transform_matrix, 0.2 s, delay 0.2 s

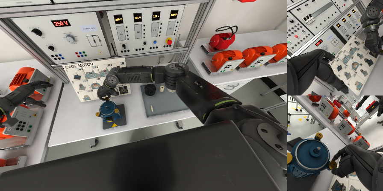R 454 161 177, 0 0 -100, -1 100 0, 6, tips 3 26 103, 17 53 105, 6 37 59, -8 35 53, -18 33 46. L 429 382 337, 38 -18 -91, -82 38 -42, 81, tips 13 10 103, 18 -89 104, 3 -90 105, -11 -90 102, -24 -88 86. Base. Camera 118 -10 721, 49 -10 -86, -20 -98 0
right matrix: -1.000 -0.007 0.001 0.454 -0.007 1.000 -0.003 0.161 -0.001 -0.003 -1.000 0.177; gripper: 0.006; thumb: 0.003 0.026 0.103; index: 0.017 0.053 0.105; middle: 0.006 0.037 0.059; ring: -0.008 0.035 0.053; little: -0.018 0.033 0.046
left matrix: -0.420 -0.824 0.380 0.429 -0.907 0.381 -0.178 0.382 0.002 -0.419 -0.908 0.337; gripper: 0.081; thumb: 0.013 0.010 0.103; index: 0.018 -0.089 0.104; middle: 0.003 -0.090 0.105; ring: -0.011 -0.090 0.102; little: -0.024 -0.088 0.086
base: 0.000 0.000 0.000

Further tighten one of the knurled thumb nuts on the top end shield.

right matrix: -1.000 -0.002 0.002 0.455 -0.002 1.000 -0.004 0.160 -0.002 -0.004 -1.000 0.178; gripper: 0.015; thumb: 0.014 0.020 0.104; index: 0.012 0.060 0.105; little: -0.018 0.034 0.046
left matrix: -0.420 -0.824 0.380 0.430 -0.907 0.381 -0.178 0.382 0.002 -0.419 -0.908 0.337
